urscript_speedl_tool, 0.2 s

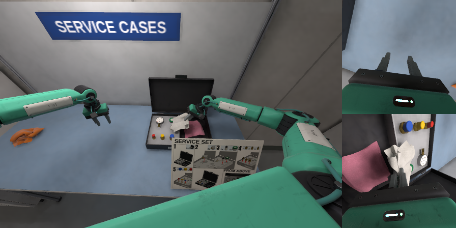R 109 603 529, -57 82 1, -82 -57 2, 4. L -402 529 439, 0 100 0, -94 0 -35, 48. Base. Head -14 46. Camera 722, 0 72 69, 100 0 0

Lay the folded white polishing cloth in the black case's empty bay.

speedl(in_tool([0.000, -0.091, -0.028, 0.00, 0.00, 0.00]), a=5) # right
rq_move(255) # right
speedl(in_tool([0.000, 0.000, 0.000, 0.00, 0.00, 0.00]), a=5) # left
rq_move(143) # left
set_base([0.000, 0.000, 0.00])
set_head([0.00, 0.00])
